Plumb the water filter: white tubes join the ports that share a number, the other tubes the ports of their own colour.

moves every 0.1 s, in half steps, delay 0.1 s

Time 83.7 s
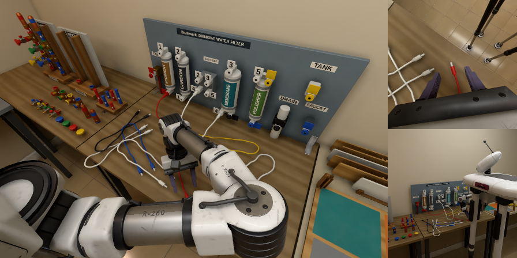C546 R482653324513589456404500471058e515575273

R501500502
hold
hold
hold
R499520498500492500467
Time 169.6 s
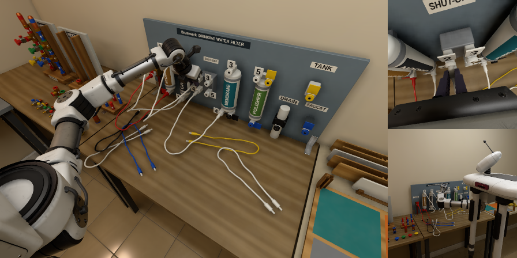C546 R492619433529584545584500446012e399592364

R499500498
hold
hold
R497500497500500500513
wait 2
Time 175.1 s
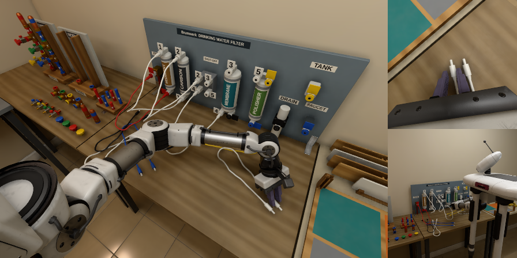C546 R561669318522589460412500452014e459618356

hold
hold
R500484500500498500500
R498456501500494500500
R495422505498480499500
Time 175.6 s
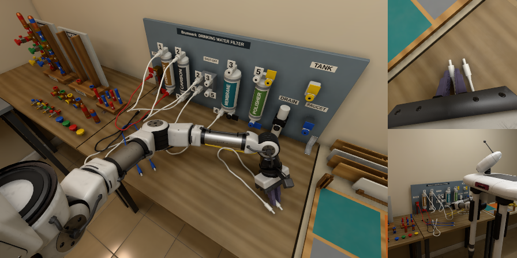C546 R561668317522589460413500451012e459618356

R485400513497462497500e462460527
R473392522495448497500e443456532
R459394530498440499500e430452534
R448404537498440499500e427456529
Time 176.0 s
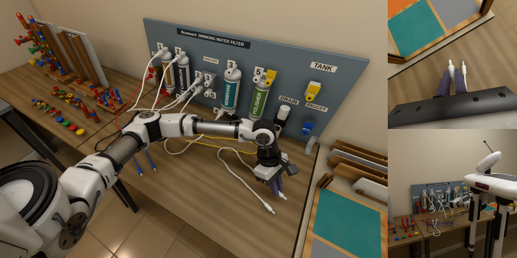C546 R559650320533588465426501433012e452611361

R441410543498440501500e424456525
R436412547498440501500e425452521
R432414548500440500500e428450516
R430416548501440502500e431448513
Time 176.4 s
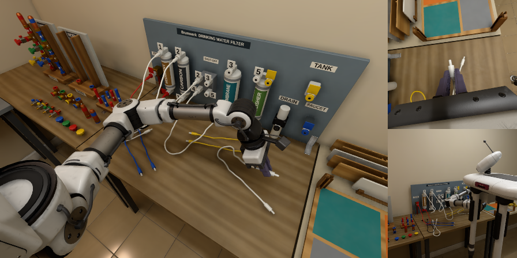C546 R547632328545587481460500408012e437602366

R430416548499440502500e434440508
R430418548499440502500
R430416548500440500500
R427422551500440500500
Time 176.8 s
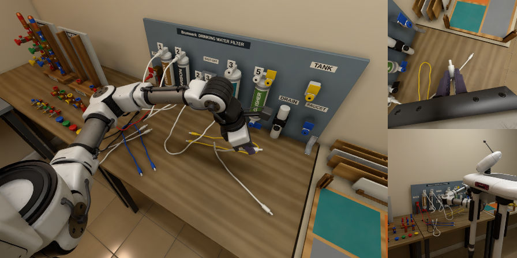C546 R533614338549587500501500400012e424590368

R427420560500442500500
R429436574500450500500e439452488
R432464591500460500500e430476486
R441502610501470502500e432508488
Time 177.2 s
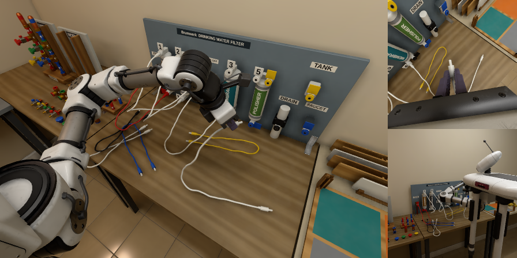C546 R518599349546587520539500408012e412580366

R453536617499474502500e445528490
R466558615499474502500
R471566614500474500500
R471568612500474500500
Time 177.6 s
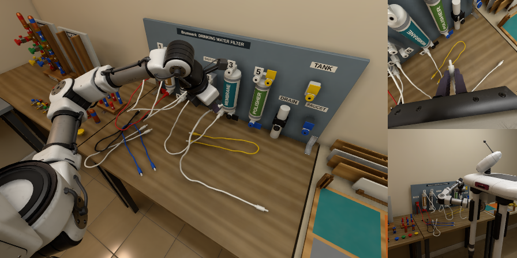C546 R508604372540587527557500418012e401583364

R471570612501474502500
R471568612499472502500e486526495
R470570610499472502500e491526496
R470568608500472500500e495524497
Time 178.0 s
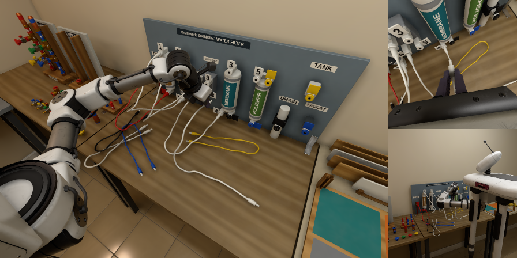C546 R502618394534588534571500430012e397591363

R471570604500474500500
R482554592500478500500
R496536569501486502500
R506516544
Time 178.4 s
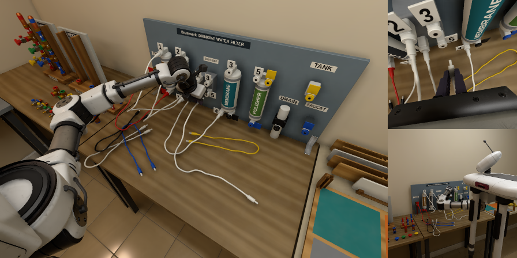C546 R496631415527588538582499443012e397596363

R507506519
hold
hold
hold
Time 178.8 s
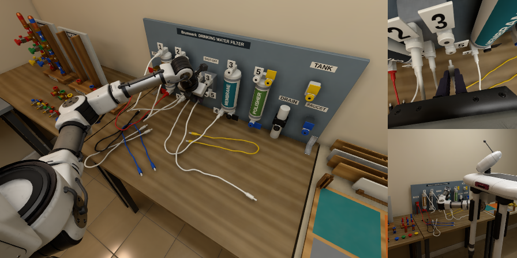C546 R497633421525588539584500446012e400597364

hold
hold
hold
R509498502499498498500
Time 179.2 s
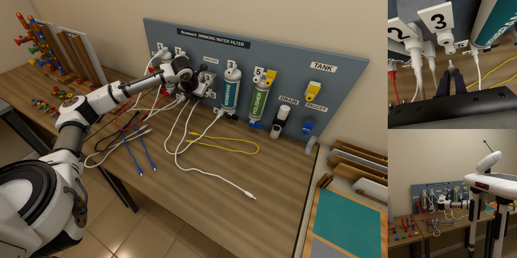C546 R497633421525588540584500445012e400597364

R518498503
R519498507
R511500511
R508500512
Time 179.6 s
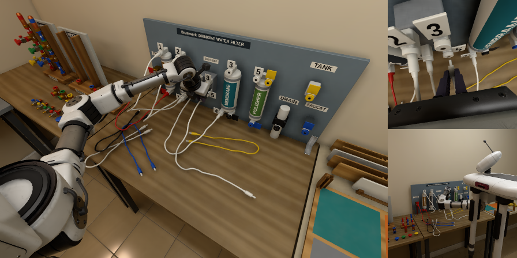C546 R500633422526588539584500446012e403597364

R507500510
R507498509
R505498509
R506500507502500499500
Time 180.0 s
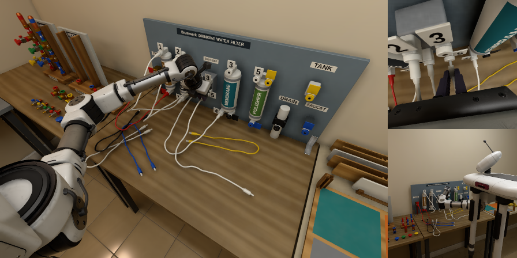C546 R501633424525588539584500446012e405597365

R503500503
hold
hold
R507500510e509492504
R514500521e518490505
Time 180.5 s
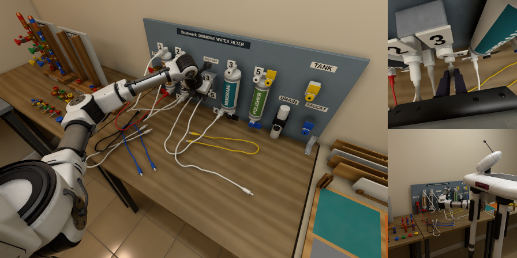C546 R501633424525588540585500447012e405597365

R518500526
R520500528
R518500526
hold
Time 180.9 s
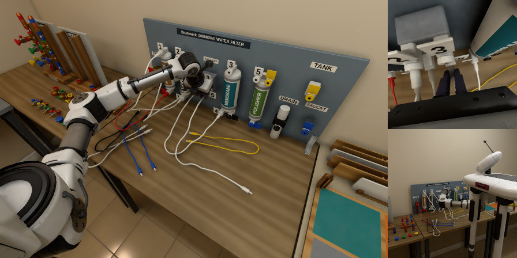C546 R502633426524589538585500447012e409595366

R511500518
R504500507
R501500502
R499500498
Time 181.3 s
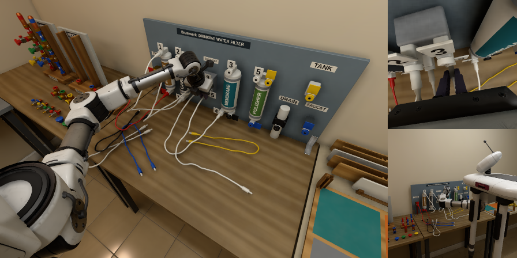C546 R503633426524589538584500446012e409595366

R499498498
hold
hold
R499498498500500500510
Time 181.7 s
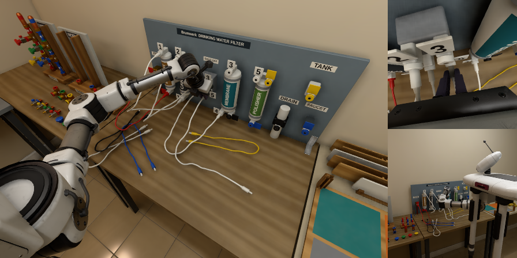C546 R503633426525588540584500446012e407596365

R499498498500500500507
hold
hold
hold
R498500501
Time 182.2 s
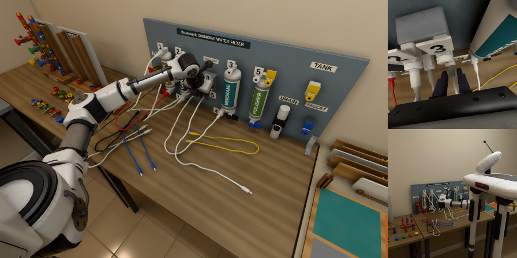C546 R503632426525588540584500446019e407596365

R500488494
R502466479
R524458458498498501500e514472505
R557472436495498504500e539474508
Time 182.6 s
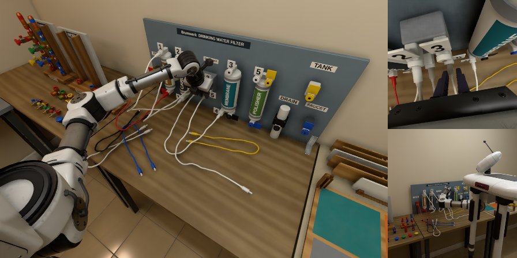C546 R503628423525588540585500447019e407595365

R584500423491496505500e572484511
R594526418490496507500e586498509
R590542421488494508500e591508506
R589550424488494508500e592508502
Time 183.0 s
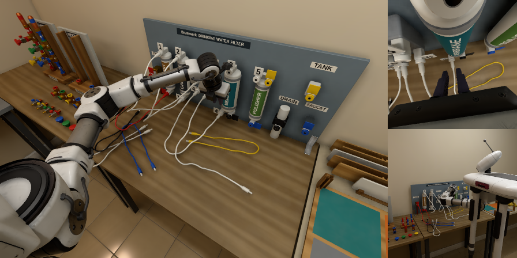C546 R519629408521591535586500449019e418592367

R589552424488494508500
R591550423488494508500
R591550423485494506500
R591548425487494506500e602516478
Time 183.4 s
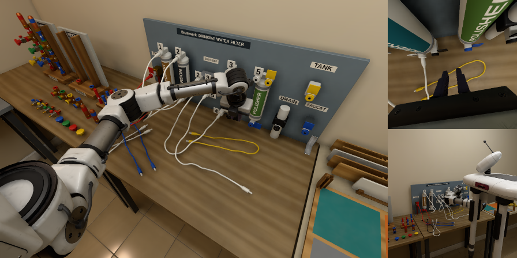C546 R537639393514595528588500453019e437594367

R587548426487494506500e598512473
R584548429489494505500e595516468
R567548444491494505500e576520468
R544544463e550518478
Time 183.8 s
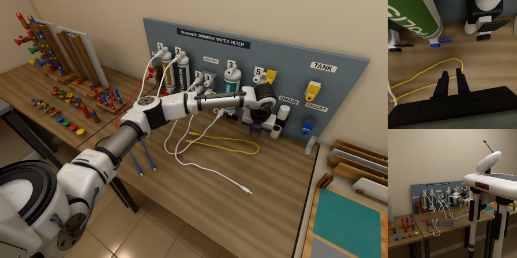C546 R555649379510598520590500457019e457598361

R522532483496498501500
hold
hold
R500498500
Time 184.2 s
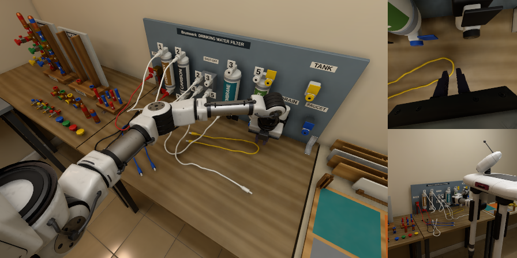C546 R559655375508598518591500458019e464601358

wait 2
R501518502502512499500
R502538501502522499500
R502556501500522500500
R502558499500514500500
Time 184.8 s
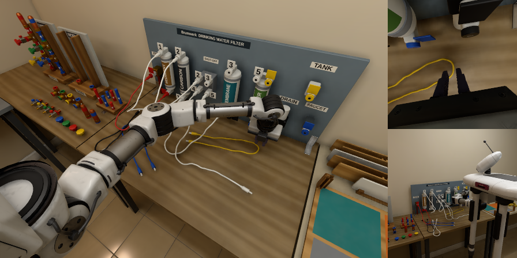C546 R559658376510598518588500452019e464602358

R502554499500508500500e501520496
R500544500
R501524502
hold
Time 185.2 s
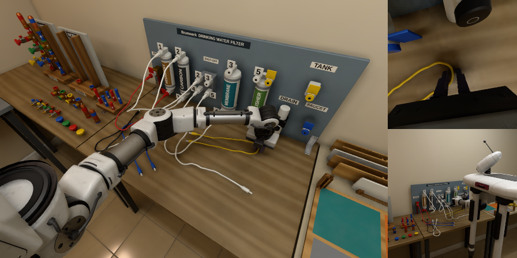C546 R559668376511598517584500446019e463607357

hold
hold
R500502500500500500481
hold
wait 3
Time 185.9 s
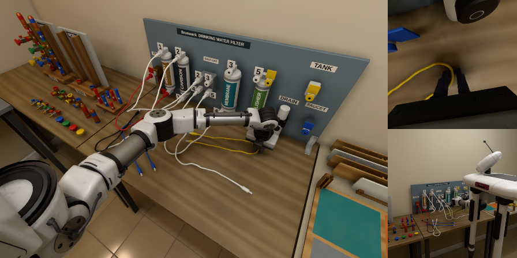C546 R559669376511598517584500446013e464608357

hold
hold
hold
R506488490
R513466473498500501500
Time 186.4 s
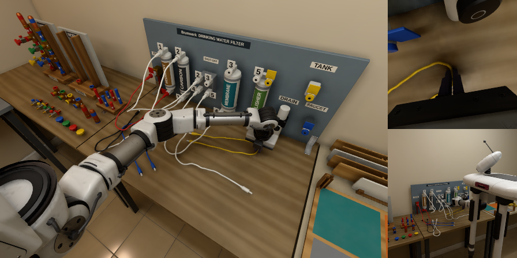C546 R559669376511598517584500446005e463607357

R525442449496500501500
R533430424497500503500
R531422410495500504500e536462486
R519410410495502504500e528456490
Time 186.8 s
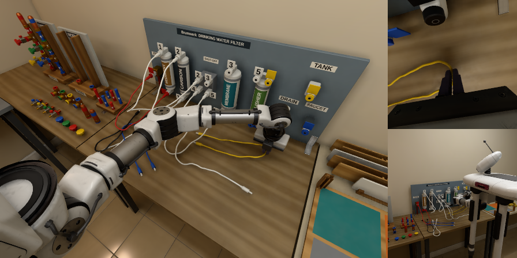C546 R565658364510598515584500445005e468604356

R501398423495502504500e518448497
R484390434495502504500
R470388444495502504500
R460384453495504504500e486448510
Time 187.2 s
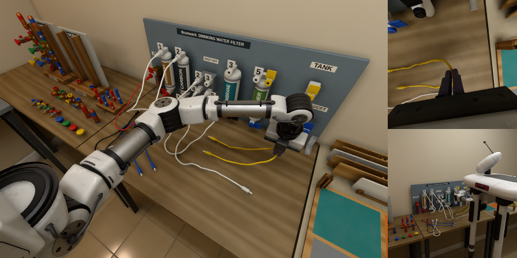C546 R564638349508599512583500445005e472594355

R449388458495504504500e473424514
R440390463497504503500e457398516
R428398466499504502500e444400515
R421404468499504502500e434406510
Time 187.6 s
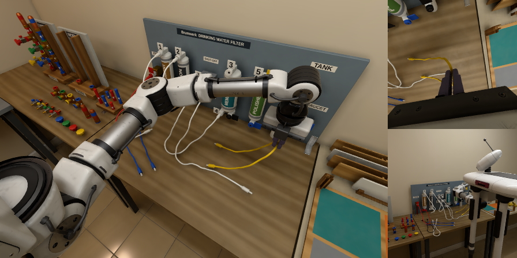C546 R554616341507599510582500442005e466579357

R412406468496504501500e430418509
R404416467498504501500
R393430467498506501500
R390444468499506502500e419474514
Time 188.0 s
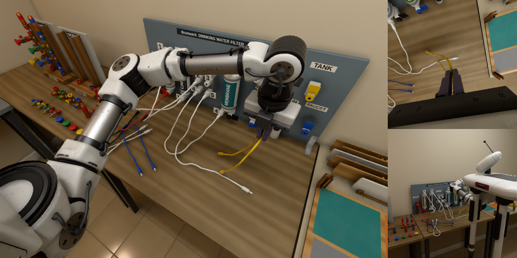C546 R536598334507599509580500440005e453564360

R384460464499506502500e402456506
R380478456501508502500e397462504
R378496451500508500500e402486504
R380512448498508501500e413512508
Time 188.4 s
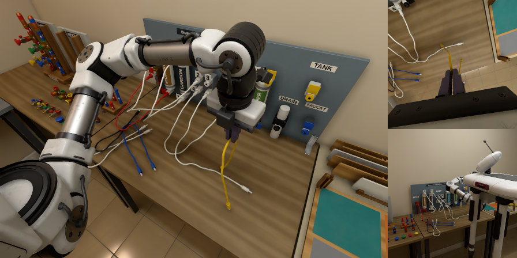C546 R513591325507599509577500436005e434557361

R386522442499508502500e425516506
R394526432499510502500e438512503
R430528420499510502500
R489532414498510501500
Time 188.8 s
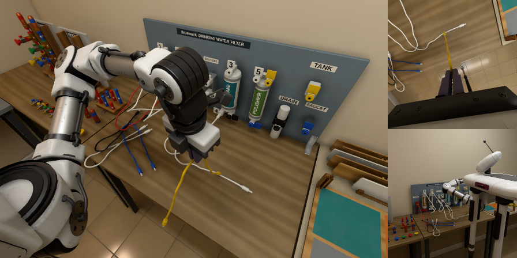C546 R491595313507599509573500431005e419559362

R550536420498508501500e601488497
R593542437498506501500e626494492
R608550456498504501500
R609560468
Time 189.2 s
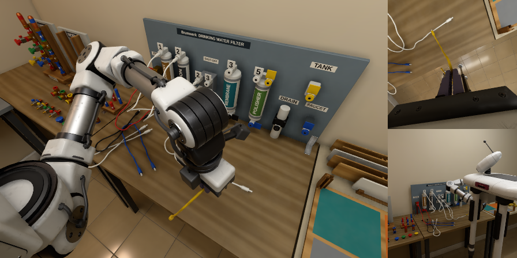C546 R502603298506600507569501428005e434556361

R604572471
R599584475
R594592478
R586598480
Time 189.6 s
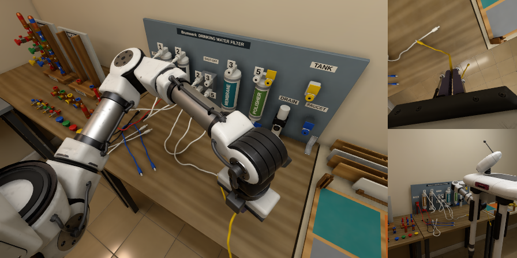C546 R522617293506600507569501427005e456559357

R580604482e573548478
R574610484e563552480
R570612485e562560477
R564614484e558566476
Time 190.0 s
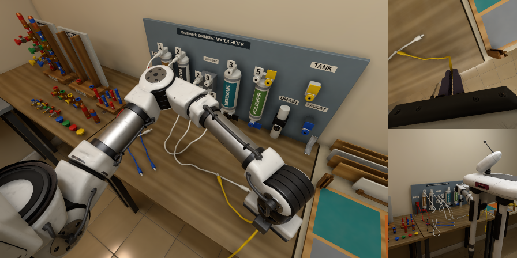C546 R537638289507600507569501427005e472569352

R560614483e553562473
R556614486e546564473
R549600489e540558472
R537578490
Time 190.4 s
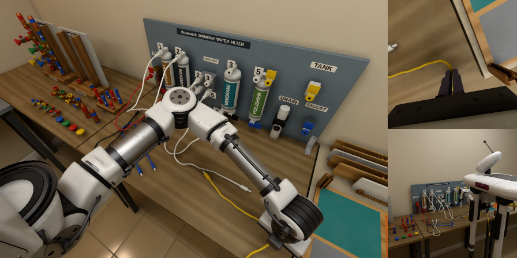C546 R549661286507600507569501427005e483581346

R523548494
hold
hold
R500500500
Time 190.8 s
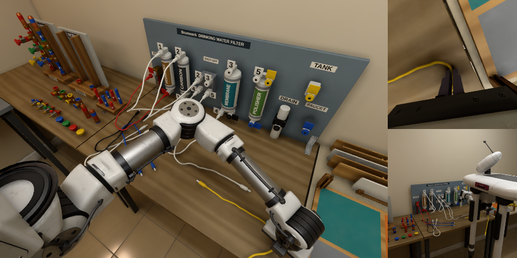C546 R553669285507599507568500427005e487588343

hold
hold
hold
hold
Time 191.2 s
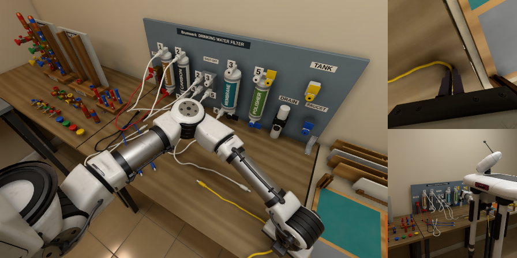C546 R553669285507599507568500427005e487588343

hold
hold
hold
hold
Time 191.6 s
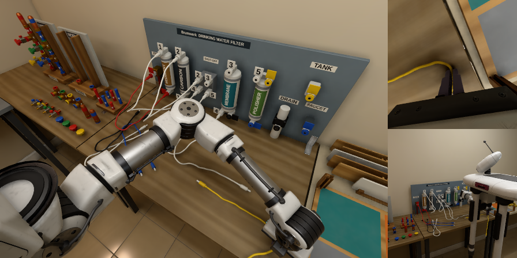C546 R553669285507599507569500427005e487588343

hold
hold
hold
hold
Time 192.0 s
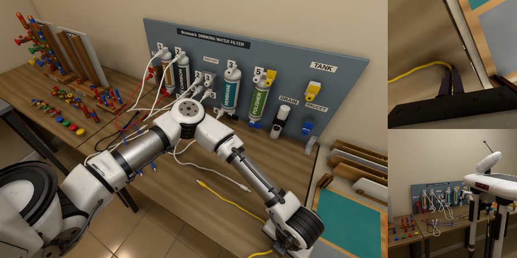C546 R553669285507599507569500427005e487588343

hold
hold
hold
hold
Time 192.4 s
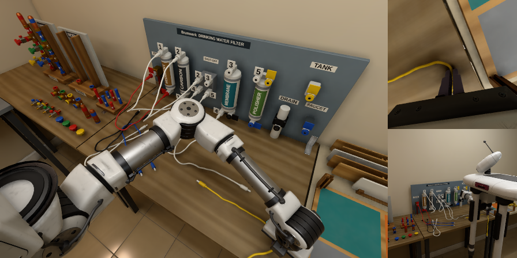C546 R553669285507599507569500427005e487588343

hold
hold
hold
hold
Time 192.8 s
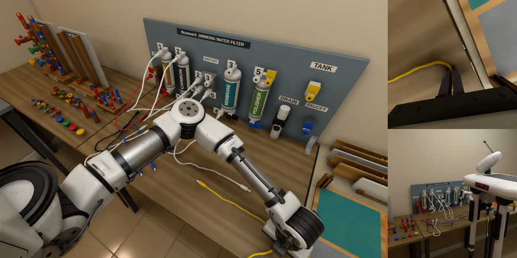C546 R553669285507599507569500427005e487588343

hold
hold
hold
hold
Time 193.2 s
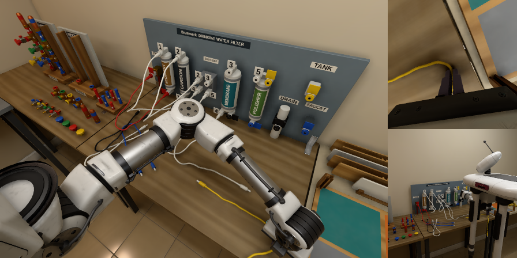C546 R553669285507599507569500427005e487588343

hold
hold
R506470515
R512440530500498500500e485466513
R514416544e480456516
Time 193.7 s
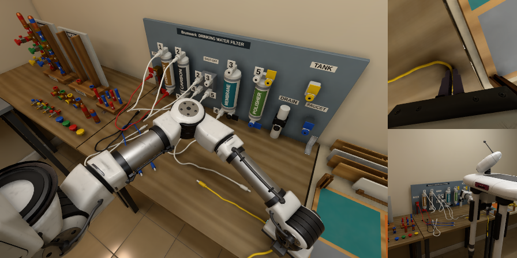C546 R553668285507599507568500427005e487587343

R515412548e476454517
R514408552e475454515
R512408553e475454513
R510406551e471456514
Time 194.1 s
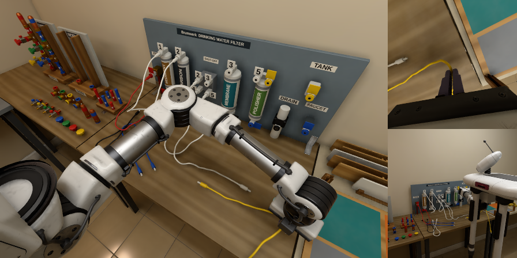C546 R556650295507599507569500428005e482578347

R508408552500502500500e472458512
R505410555e468460513
R501410556500504500500e470460510
R493410558500506500500e466462512
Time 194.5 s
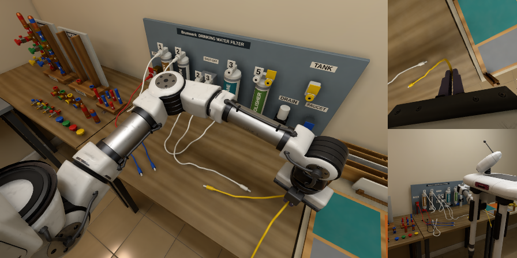C546 R557631305507599507569500427005e477570349

R489412557500506500500e464462512
R479416558500506500500e458464514
R468418557500508500500e452466515
R450426553500510500500e441472520
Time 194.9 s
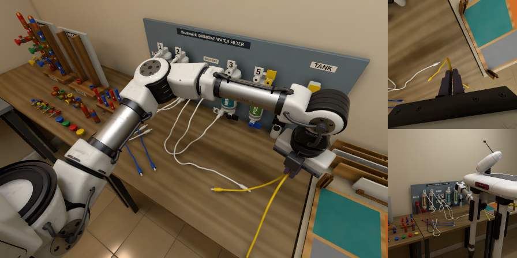C546 R555614317508599506566500425005e469562352

R437434551500510500500e432474523
R423448544501508502500e422480526
R413458539501508502500e414486526
R405470531500508500500e407494526
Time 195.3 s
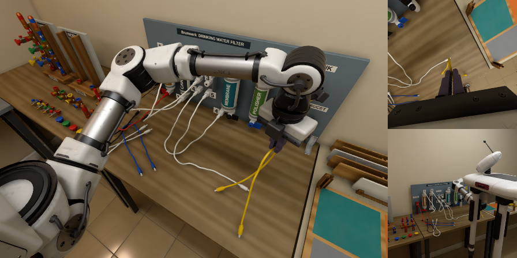C546 R543600327508599506561500421005e456557356

R399480524500510500500e403500523
R395488519501508502500e401504519
R398494514501508502500e404508514
R415498509
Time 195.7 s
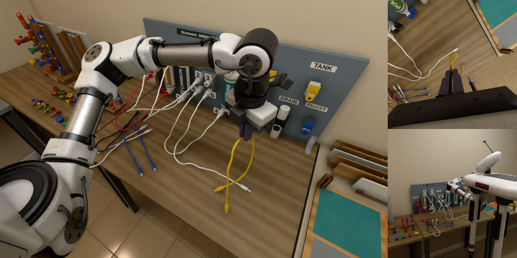C546 R523595332509599506556500417005e436557361

R437500505
R465500501499502502500
hold
hold
